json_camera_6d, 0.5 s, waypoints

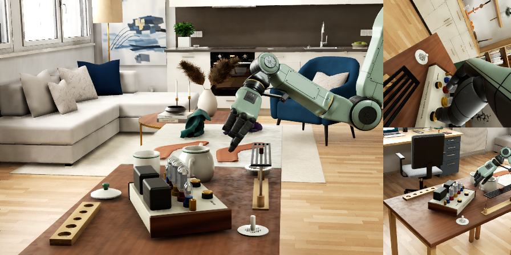R 122 47 1697, -42 88 22, -14 18 -97, 32, tips 19 21 149, 19 92 150, 8 52 90, -13 48 80. Base. Camera 548, -1 -98 -18
{"arm": {"position": [0.122, 0.047, 1.697], "rotation": [0.894, 0.445, -0.050, -0.143, 0.177, -0.974], "gripper": 0.032, "thumb": [0.019, 0.021, 0.149], "index": [0.019, 0.092, 0.150], "middle": [0.008, 0.052, 0.090], "ring": [-0.013, 0.048, 0.080]}, "base": [0.000, 0.000, 0.000]}

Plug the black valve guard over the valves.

{"arm": {"position": [0.220, 0.018, 1.823], "rotation": [0.866, 0.500, -0.026, -0.133, 0.180, -0.975], "gripper": 0.032, "thumb": [0.020, 0.022, 0.149], "index": [0.019, 0.092, 0.150], "middle": [0.008, 0.053, 0.089], "ring": [-0.013, 0.048, 0.080]}, "base": [0.000, 0.000, 0.000]}
